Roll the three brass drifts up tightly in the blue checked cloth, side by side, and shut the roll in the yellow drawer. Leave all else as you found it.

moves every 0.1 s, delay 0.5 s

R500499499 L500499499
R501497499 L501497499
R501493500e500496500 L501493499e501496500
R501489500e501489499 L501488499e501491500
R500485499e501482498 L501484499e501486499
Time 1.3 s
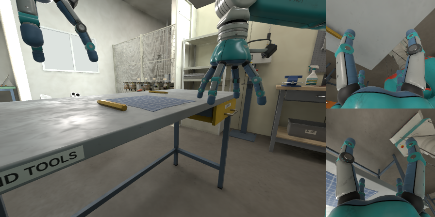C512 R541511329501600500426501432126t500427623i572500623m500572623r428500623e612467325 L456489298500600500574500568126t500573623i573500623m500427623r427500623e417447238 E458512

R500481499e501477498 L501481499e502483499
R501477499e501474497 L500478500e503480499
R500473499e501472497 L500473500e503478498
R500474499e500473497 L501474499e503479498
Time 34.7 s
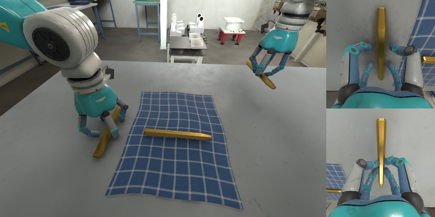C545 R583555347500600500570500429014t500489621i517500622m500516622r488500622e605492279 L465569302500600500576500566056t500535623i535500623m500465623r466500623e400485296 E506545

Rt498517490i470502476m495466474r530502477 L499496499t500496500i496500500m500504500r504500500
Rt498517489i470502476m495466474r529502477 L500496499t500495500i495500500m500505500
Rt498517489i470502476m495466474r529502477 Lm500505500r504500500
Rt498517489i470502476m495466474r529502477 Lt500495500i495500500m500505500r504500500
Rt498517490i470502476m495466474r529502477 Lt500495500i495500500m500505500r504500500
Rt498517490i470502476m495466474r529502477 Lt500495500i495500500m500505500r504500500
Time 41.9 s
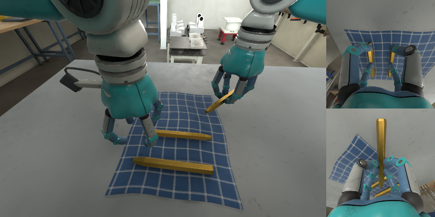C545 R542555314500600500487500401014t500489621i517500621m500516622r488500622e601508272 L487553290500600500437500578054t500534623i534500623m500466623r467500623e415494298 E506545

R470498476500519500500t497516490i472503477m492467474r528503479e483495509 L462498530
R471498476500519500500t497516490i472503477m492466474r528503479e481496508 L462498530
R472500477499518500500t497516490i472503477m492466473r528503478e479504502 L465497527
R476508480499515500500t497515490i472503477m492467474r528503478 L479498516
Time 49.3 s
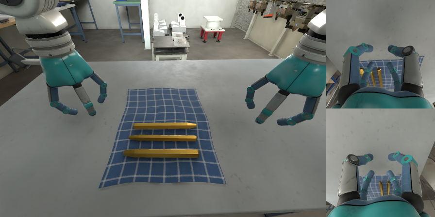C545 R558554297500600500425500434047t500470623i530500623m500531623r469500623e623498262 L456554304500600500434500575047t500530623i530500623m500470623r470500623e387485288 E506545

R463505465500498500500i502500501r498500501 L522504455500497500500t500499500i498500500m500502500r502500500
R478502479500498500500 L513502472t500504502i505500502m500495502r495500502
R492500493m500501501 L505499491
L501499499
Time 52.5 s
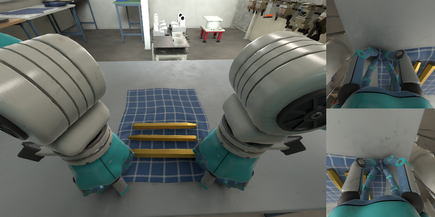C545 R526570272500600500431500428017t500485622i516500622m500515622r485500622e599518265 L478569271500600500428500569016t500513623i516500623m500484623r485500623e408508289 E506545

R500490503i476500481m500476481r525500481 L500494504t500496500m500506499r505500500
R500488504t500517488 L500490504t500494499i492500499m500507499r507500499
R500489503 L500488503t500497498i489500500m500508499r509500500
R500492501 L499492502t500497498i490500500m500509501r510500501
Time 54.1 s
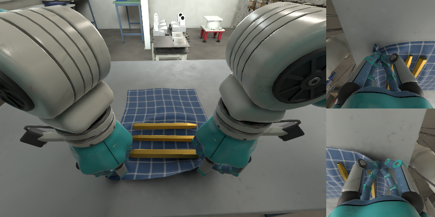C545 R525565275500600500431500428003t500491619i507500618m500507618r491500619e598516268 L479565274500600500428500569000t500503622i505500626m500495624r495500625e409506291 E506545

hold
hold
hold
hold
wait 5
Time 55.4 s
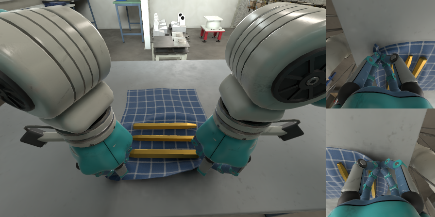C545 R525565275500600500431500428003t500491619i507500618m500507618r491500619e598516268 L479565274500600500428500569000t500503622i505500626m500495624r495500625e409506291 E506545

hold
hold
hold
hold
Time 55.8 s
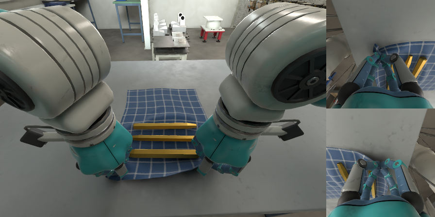C545 R525565275500600500431500428003t500491619i507500618m500507618r491500619e598516268 L479565274500600500428500569000t500503622i505500626m500495624r495500625e409506291 E506545

hold
hold
hold
hold
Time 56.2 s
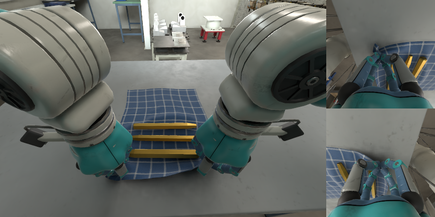C545 R525565275500600500431500428003t500491619i507500618m500507618r491500619e598516268 L479565274500600500428500569000t500503622i505500626m500495624r495500625e409506291 E506545

hold
hold
hold
hold
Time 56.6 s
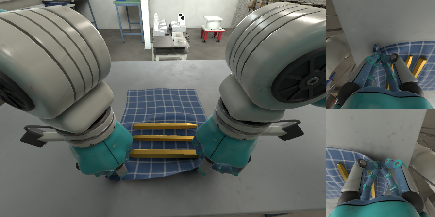C545 R525565275500600500431500428003t500491619i507500618m500507618r491500619e598516268 L479565274500600500428500569000t500503622i505500626m500495624r495500625e409506291 E506545

hold
R500492508 L500492508
R500485517 L500486517
R500486522 L499487523
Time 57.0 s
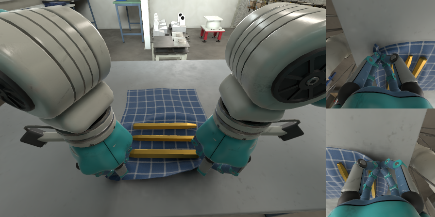C545 R525565275500600500431500428003t500491619i507500618m500507618r491500619e598516268 L479565274500600500428500569000t500503622i505500626m500495624r495500625e409506291 E506545

R499490524 L499491524
R499493525 L499494525e497487505
R500495525 L500496525t500480484i465500466m500533470r535500468
R500496525 L500497525t500485489i473500476m500526479r527500478
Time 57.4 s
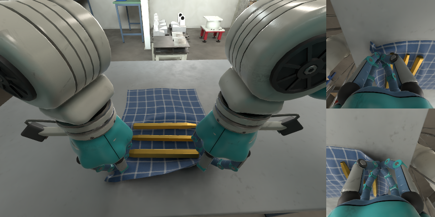C545 R525563278500600500431500428003t500491619i507500618m500507618r491500619e597516269 L479563277500600500428500569000t500503622i505500626m500495624r495500625e409505291 E506545

R499497525 L499498525t500492494i482500486m500517488r518500487
R499500524 L499500524t500499499i492500495m500507495r508500495
R500502522 L500503522t500500499i493500496m500506496r507500496
R500504521 L500505520r507500496
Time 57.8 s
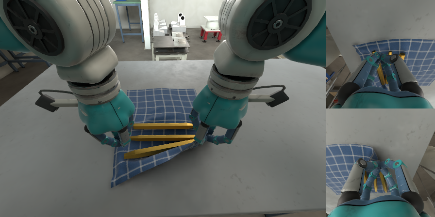C545 R525560289500600500431500428003t500491619i507500618m500507618r491500619e596511273 L479560288500600500428500569000t500503622i505500626m500495624r495500625e407500294 E506545

R500506520 L500506519
R500507520 L500507520
R500507518 L500507518t500499499i493500496m500506496r507500496
R500504511t500509494i485500489m500484490r516500489 L500504511t500505500i500500498m500500498r500500498
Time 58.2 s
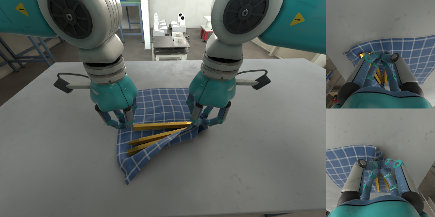C545 R525560300500600500431500428003t500491619i507500618m500507618r492500619e594508275 L478560299500600500428500569000t500504622i507500625m500494624r493500625e407497295 E506545

R500500503t500494501i503500500m500503500r498500500 Lt500516501i512500499m500487499r487500499
Rt500484503i518500504m500517504r484500504 Lt500522501i521500499m500479499r479500499
Rt500482504i520500505m500520505r481500504 Lt500518501m500480500
Ri518500504m500518504r483500504 Li513500500
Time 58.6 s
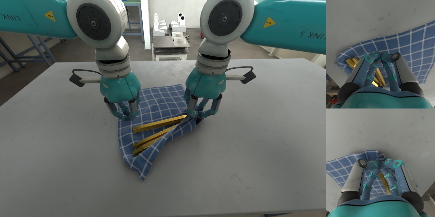C545 R524564309500600500431500427003t500491619i507500618m500507618r491500619e590507277 L478563308500600500428500569000t500505621i507500625m500493624r492500625e408497295 E506545

Rt500494502i508500502m500509502r492500502 Lm500494501r495500500
Rt500499500m500502500
R500497501 L499497501i500500499
R502486513 L497486513t500499501m500501500
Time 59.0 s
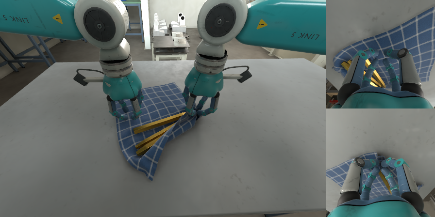C545 R524564311500600500431500427020t500482621i515500620m500515620r485500621e589507278 L478564310500600500428500569028t500522622i519500624m500481623r480500624e409497295 E506545

R504476526 L495477526r501500500
R504482536500500501500 L494483537
R503494542 L495494542i499500500r501500499
R503500544 L497499543
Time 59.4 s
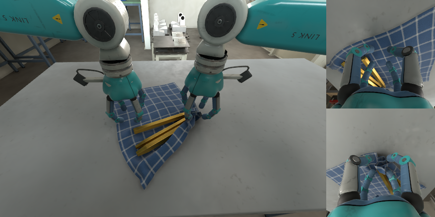C545 R524564311500600500431500427041t500473623i527500623m500527623r473500624e589507278 L478564310500600500428500569043t500528622i528500624m500472623r472500624e409497295 E506545

R502501543 L497501543
R502501539 L497501540
R502501535 L496500535
R502500527 L497500527
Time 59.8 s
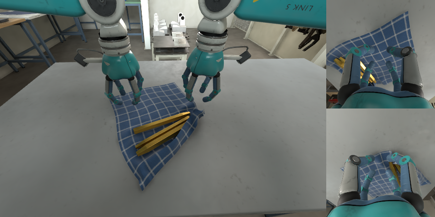C545 R526558324500600500431499428040t500473623i527500624m500527623r473500624e587501281 L476558323500600500428500569041t500527623i527500623m500472623r473500624e409492297 E506545

R501499513 L499499512
R501499502
L500498499
hold
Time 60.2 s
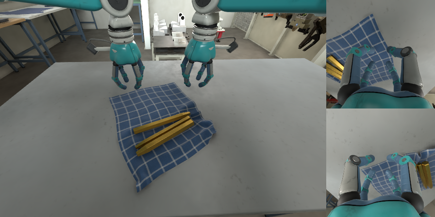C545 R527559342500600499431499427040t500473623i527500624m500527623r473500624e573495286 L474559341500600499428500569041t500527623i527500623m500473623r473500623e416491299 E506545

hold
L505499477500508500500
L510498455500516500500
L510498446500518500500
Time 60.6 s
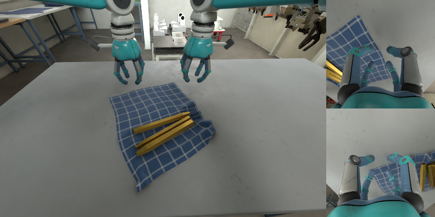C545 R527559348500600499431499427040t500473623i527500624m500527623r473500624e564492287 L474559346500600500428500569041t500527623i526500623m500473623r473500623e420490300 E506545

R500498497 L510498449500518499500
R502498486501496500500 L509499455500516500500
R504498473501491500500 L509499460500514500500
R507498465500489500500 L509498461499514500500
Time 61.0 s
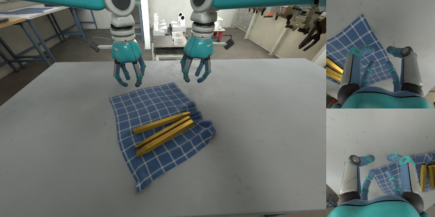C545 R527559348500600500431500428040t500473623i527500624m500527623r473500624e564492287 L476559340500600500434500575041t500527623i526500623m500473623r473500623e418490300 E506545

R506498459500487500500 L509498455499516500500e502499501
R505499454500485500500 L510499450500518500500e505502501
R506499453499485500500 L511498449500518500500e508506500
R507498453499485500500 L511498448499518500500e512507500
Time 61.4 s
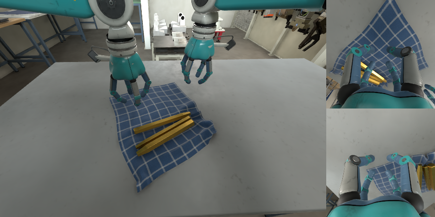C545 R528559344500600501434500425040t500473623i527500624m500527623r473500624e569493286 L480559319500600501455499590041t500527623i526500623m500473623r473500623e412492298 E506545

R506498453500485500500 L511499448500518500500
R506499453500485500500 L511499449500518500500
R506499454499485500500 L511498449499519500500
R506499459499487500500 L509498454500516500500
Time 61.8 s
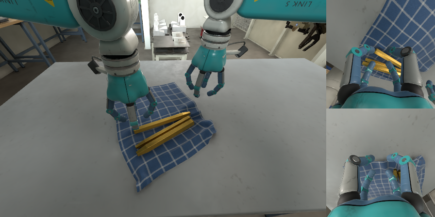C545 R530559326500600501451501413040t500473623i527500624m500527623r473500624e587499283 L484559299500600501479499598041t500527623i526500623m500473623r473500623e413492298 E506545

R503499477500492500500 L505499474500509500500
R501499493
hold
hold
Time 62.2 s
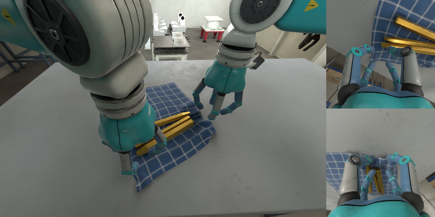C545 R534559305500600501472501404040t500473623i527500624m500527623r473500624e600501277 L489559277500600500507500600041t500527623i526500623m500473623r473500623e420496298 E506545

hold
R499513501 L504514500
R498528502 L507528502
R498527501 L505527501
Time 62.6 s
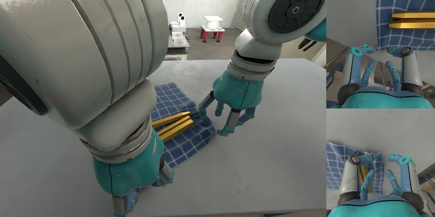C545 R535559297500600500482500402040t500473623i527500624m500527623r473500624e605502274 L492559268500600500519500598041t500527623i526500623m500473623r473500623e427499298 E506545

R500518500 L501518500
R500509499 L500509499
hold
hold
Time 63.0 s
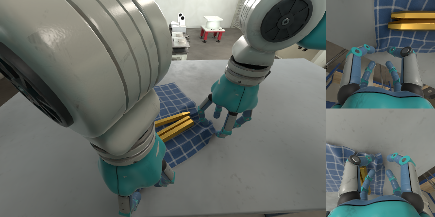C545 R535564297500600500482500402040t500473623i527500624m500527623r473500624e604503274 L493563268500600500519500598041t500527623i526500623m500473623r473500623e427500297 E506545

R498502499t500504500i496500500m500496500r505500500 L500503501t500497500i497500500m500504500r503500500
R496501500t500509500i491500500m500491500 L500502504t500492500i492500500m500509500r508500500
R494501500t500505500i490500500m500490500r505500500 L500502506t500496499i493500498m500507498r507500498
R494501501t500507500r508500500 L500502506t500487494i479500490m500521490r521500490
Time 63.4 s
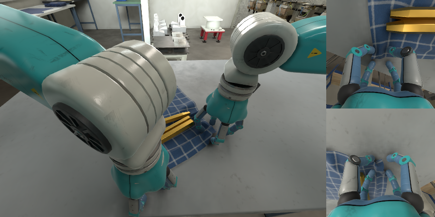C545 R534570298500600501482501402040t500473623i527500623m500527623r473500623e602507273 L494569269500600501519499598040t500526623i526500623m500473623r473500623e428504296 E506545

R494501501t500505500i493500500m500495500r510500500 L501502506t500479488i468500480m500532480r532500480
R494501500m500495500r504500500 L501500505t500479488i470500480m500530480r530500480
R494501500t500504500i496500500m500496500r504500500 L501498505t500486492i480500486m500520486r520500487e501495503
R495501500t500504500i496500500m500495500r504500500 L501498505t500486492i479500486m500521486
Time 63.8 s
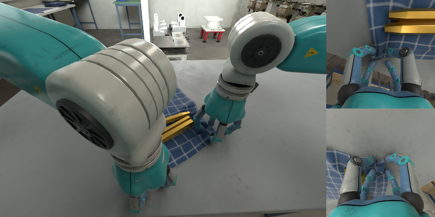C545 R533570298500600500482500402030t500479623i523500623m500522623r477500623e601507273 L494569270500600500519500598030t500521622i522500623m500477623r477500623e428504296 E506545

Rt500504501i496500501m500496501 L500499503r519500486
R498500499t500504501i496500501m500496501r503500501 L500498501t500485491i478500485m500522485r520500485
R498496500t500504500i496500500m500495500r504500500 L499494501i477500484m500522484r521500484
R498492502t500506500i494500500m500494500r505500500 L498490502t500484490m500523484
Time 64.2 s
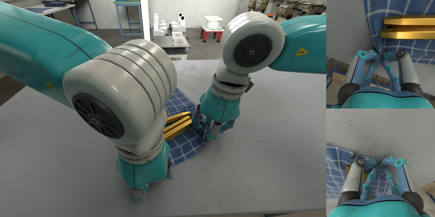C545 R531570298500600500482500402017t500485623i515500623m500515623r486500622e599508274 L494570272500600500519500598005t500510617i508500616m500492616r493500616e427504296 E506545

R497488503t500507499i494500499m500493499r506500499 L498488503i476500483m500523483r522500483
R497487502t500507499i494500499m500492500r507500499 L498488502t500483489i476500482
Rt500503498i491500501m500490500r508500500 L498492500m500524482
R500496500i490500501m500494499r510500501 L499497500r523500482
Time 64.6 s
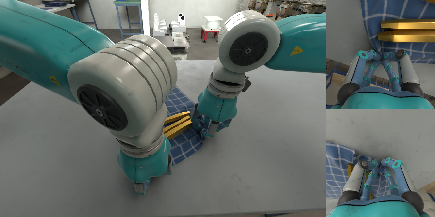C545 R529570299500600500482500402008t500489624i511500624m500510624r489500623e598508274 L494569273500600500519500598005t500510619i508500617m500492617r493500617e428502297 E506545

Rt500505497i489500498m500494496r507500497 Li475500481
Rt500516492i479500485m500477486r521500486 Lt500482488
Rt500525485i467500470m500463473r533500471 Lm500525481r523500481
Rt500530477i461500457m500455460r540500460
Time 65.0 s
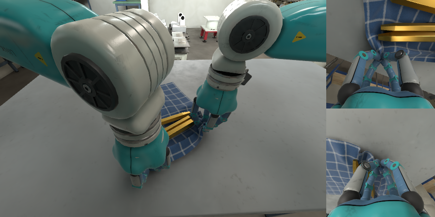C545 R528565300500600500482500402005t500490626i509500625m500509626r490500625e597506275 L494565275500600500519500598005t500510619i508500618m500492618r493500618e426500298 E506545

Ri461500460m500456461r540500462
Rt500529478i462500462
Li474500480
hold
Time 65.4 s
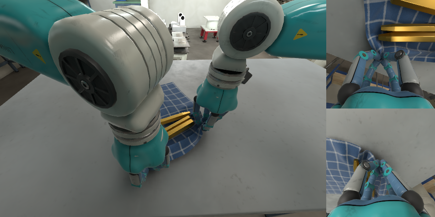C545 R528565300500600500482500402004t500492624i507500628m500509627r491500627e597506276 L493565275500600500519500598005t500510620i508500618m500492618r493500618e426499298 E506545

hold
R499499493500504500500 L498499498500504500500
R499499485500508500500 L494499496500509500500
R499499481500510500500 L491499495500512500500t500482487
R499499480500511500500 L491499494500512500500
R499500479499511499500 L491499494500512500500
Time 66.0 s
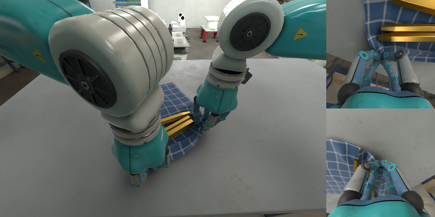C545 R529565300500600500482500402002t500493624i506500626m500508626r492500626e597506276 L493565275500600500519500598004t500510620i508500619m500492619r493500618e426499298 E506545

R498500479499510499500 L491499495500513500500
R498499479500510500500 L491499495500513500500
R499499480500511500500 L492499495500512500500
R499500480499511500500 L491499494500512500500
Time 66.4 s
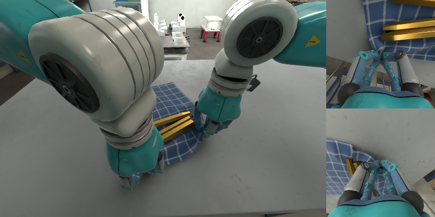C545 R528565294499600500470500405002t500493624i506500626m500508626r491500626e598508274 L491565273500600500532500595004t500510620i508500619m500492619r494500618e425498298 E506545

R498499480500510500500 L491499495500513500500
R498499480500510500500 L491499495500513500500
R499499479500511500500 L491499494500512500500
R499500479500511500500 L494499495500508500500
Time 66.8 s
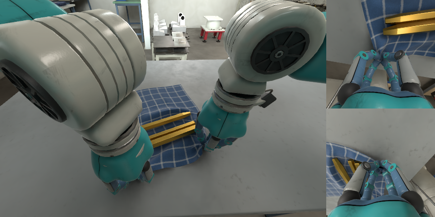C545 R528565285500600500455500411001t500493624i506500625m500508627r491500626e599511271 L487565271500600500550500587004t500509620i508500619m500492619r494500618e422496299 E506545

R499500479499510499500
R499499485499507499500 L500499499500501500500
R500499494500503500500
hold
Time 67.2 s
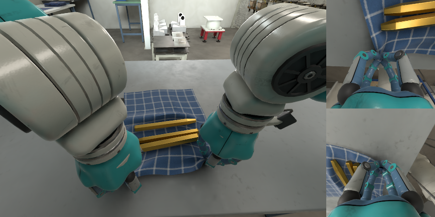C545 R527566277499600500441500419001t500493624i506500625m500508627r491500626e599516267 L483565269500600500565500576004t500509620i508500619m500492619r494500618e420494299 E506545

hold
hold
R500497500 L500498500
R500491507 L499491507e498489503
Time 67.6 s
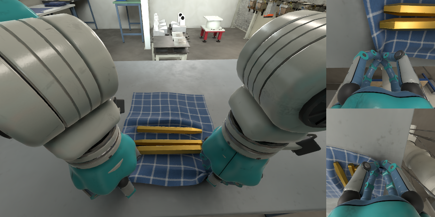C545 R527566270500600500431500428001t500493624i506500625m500508627r491500626e599520264 L482565269500600500569500572004t500509620i508500619m500492619r494500618e419493299 E506545

R500485514e500485513 L499485515
R500485519e501479519 L499486520
R500489522e501482516 L499489522
R500492524 L499492523
R500494524 L500495524
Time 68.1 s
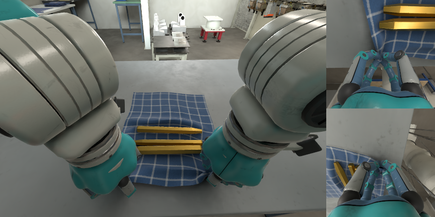C545 R527565270500600500431500428001t500493624i506500625m500508627r491500626e599520264 L482565269500600500569500572004t500509620i508500619m500492619r494500618e419493299 E506545

R500496524 L500496524
R500497524 L499497524
R500497525 L499498524
R499498524 L500499524
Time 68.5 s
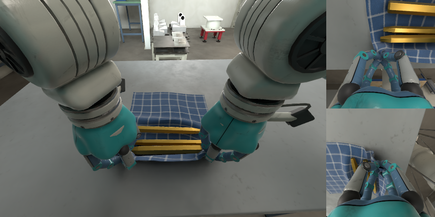C545 R527560279500600500431500428001t500493624i506500625m500508627r491500626e599513270 L482559278500600500569500572004t500509620i508500619m500492619r494500618e417486301 E506545

R499500523i463500464 L500501524
R500503523501500500500 L500503523
R500505521 L499505521
R500506521 L499506520
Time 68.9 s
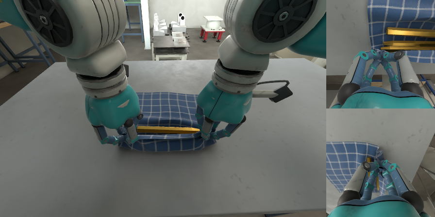C545 R527559290500600500431500428001t500493624i506500625m500508627r491500626e598509273 L481559289500600500569500572004t500509620i508500619m500492619r494500618e414483301 E506545

R500507520 L500507520
R500508518t500528479i463500465m500457462r539500463 L500508519t500483488i475500481
R500505511t500518486i474500477m500469475r529500475 L500505511t500490493i483500489m500516489r515500489e502498501
Rt500497496i499500493m500496492r504500492 L500501503t500505500i502500500m500497500r496500500e502497501
